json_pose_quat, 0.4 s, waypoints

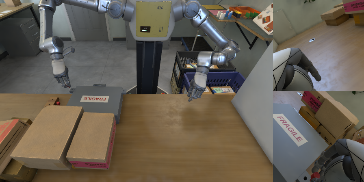R 468 -513 131, 0 -1 -100, 96 27 0, 8, tips 17 39 134, 25 64 135, 6 62 135, -11 47 60. L 527 213 94, 13 -23 -96, -98 12 -16, 16, tips 15 -28 134, 16 -73 136, 7 -47 80, -11 -43 72. Base. Camera 1099 -71 682, -72 -3 -69, -3 100 -1
{"right": {"position": [0.468, -0.513, 0.131], "rotation": [0.002, 0.603, 0.798, -0.002], "gripper": 0.008, "thumb": [0.017, 0.039, 0.134], "index": [0.025, 0.064, 0.135], "middle": [0.006, 0.062, 0.135], "ring": [-0.011, 0.047, 0.060]}, "left": {"position": [0.527, 0.213, 0.094], "rotation": [0.025, 0.651, -0.747, 0.131], "gripper": 0.016, "thumb": [0.015, -0.028, 0.134], "index": [0.016, -0.073, 0.136], "middle": [0.007, -0.047, 0.080], "ring": [-0.011, -0.043, 0.072]}, "base": [0.000, 0.000, 0.000]}

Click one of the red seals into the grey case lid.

{"right": {"position": [0.469, -0.501, 0.126], "rotation": [0.000, 0.603, 0.798, -0.001], "gripper": 0.000, "thumb": [0.016, 0.058, 0.127], "index": [0.024, 0.052, 0.130], "middle": [0.006, 0.052, 0.130]}, "left": {"rotation": [0.026, 0.651, -0.747, 0.131], "ring": [-0.011, -0.043, 0.071]}}
